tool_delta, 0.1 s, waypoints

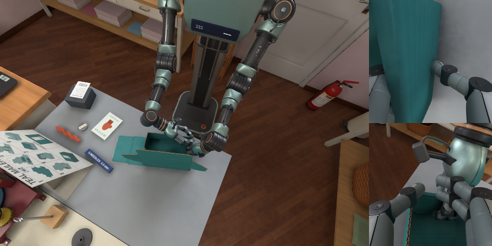R 84 795 302, 87 44 -24, -9 -34 -94, 14, tips 0 -16 146, 12 15 146, -12 15 147. L 96 888 248, -35 94 2, 93 35 -7, 4, tips 0 9 142, 12 -13 146, -12 -13 146. Base. Camera 914, 6 90 44, 100 -7 0

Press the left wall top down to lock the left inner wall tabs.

R497500507497499502499i500500500m500500500 L500500500501500501496t500493497i500509496m500508497 B500500500
